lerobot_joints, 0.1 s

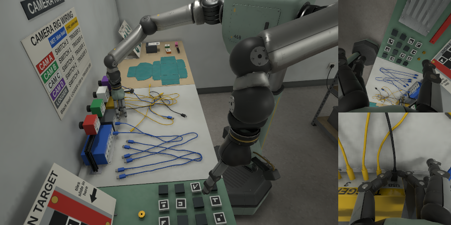R joints 70 59 -102 58 -59 7 34, 510 -562 44, 1 1 -100, 54 84 1, 9, tips 0 -15 144, 23 77 146, 0 12 146, -23 78 145. L joints 117 27 -130 72 -71 30 -68, 644 280 335, 1 0 -100, 94 -33 1, 126, tips 0 76 145, 23 -102 129, 0 -74 147, -23 -102 129. Torso joints 813. Base. Camera 949 408 791, -51 -60 -62, -73 68 -5
{"right_j1.pos": 70.2, "right_j2.pos": 59.1, "right_j3.pos": -101.9, "right_j4.pos": 58.0, "right_j5.pos": -59.5, "right_j6.pos": 6.8, "right_j7.pos": 34.3, "right_grip.pos": 7, "right_thumb_x.pos": 0.0, "right_thumb_y.pos": -14.6, "right_thumb_z.pos": 144.0, "right_index_x.pos": 23.0, "right_index_y.pos": 77.4, "right_index_z.pos": 145.5, "right_middle_x.pos": 0.0, "right_middle_y.pos": 12.5, "right_middle_z.pos": 145.7, "right_ring_x.pos": -23.0, "right_ring_y.pos": 78.1, "right_ring_z.pos": 145.3, "left_j1.pos": 116.9, "left_j2.pos": 27.2, "left_j3.pos": -129.8, "left_j4.pos": 71.8, "left_j5.pos": -71.4, "left_j6.pos": 30.5, "left_j7.pos": -67.7, "left_grip.pos": 100, "left_thumb_x.pos": 0.0, "left_thumb_y.pos": 75.5, "left_thumb_z.pos": 145.0, "left_index_x.pos": 23.0, "left_index_y.pos": -102.2, "left_index_z.pos": 129.2, "left_middle_x.pos": 0.0, "left_middle_y.pos": -74.1, "left_middle_z.pos": 146.5, "left_ring_x.pos": -23.0, "left_ring_y.pos": -102.2, "left_ring_z.pos": 129.2, "t1.pos": 812.6, "forward.pos": 0.0, "left.pos": 0.0, "turn_left.pos": 0.0}

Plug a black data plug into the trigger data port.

{"right_j1.pos": 70.1, "right_j2.pos": 59.3, "right_j3.pos": -101.6, "right_j4.pos": 58.3, "right_j5.pos": -59.2, "right_j6.pos": 6.6, "right_j7.pos": 34.5, "right_grip.pos": 0, "right_thumb_x.pos": 0.0, "right_thumb_y.pos": -11.6, "right_thumb_z.pos": 143.0, "right_index_x.pos": 23.0, "right_index_y.pos": 77.3, "right_index_z.pos": 145.6, "right_middle_x.pos": 0.0, "right_middle_y.pos": 7.5, "right_middle_z.pos": 144.7, "right_ring_x.pos": -23.0, "right_ring_y.pos": 77.7, "right_ring_z.pos": 145.5, "left_j1.pos": 116.9, "left_j2.pos": 27.2, "left_j3.pos": -129.8, "left_j4.pos": 71.8, "left_j5.pos": -71.4, "left_j6.pos": 30.5, "left_j7.pos": -67.7, "left_grip.pos": 100, "left_thumb_x.pos": 0.0, "left_thumb_y.pos": 75.7, "left_thumb_z.pos": 144.9, "left_index_x.pos": 23.0, "left_index_y.pos": -101.9, "left_index_z.pos": 129.9, "left_middle_x.pos": 0.0, "left_middle_y.pos": -74.1, "left_middle_z.pos": 146.5, "left_ring_x.pos": -23.0, "left_ring_y.pos": -101.9, "left_ring_z.pos": 129.9, "t1.pos": 812.6, "forward.pos": 0.0, "left.pos": 0.0, "turn_left.pos": 0.0}
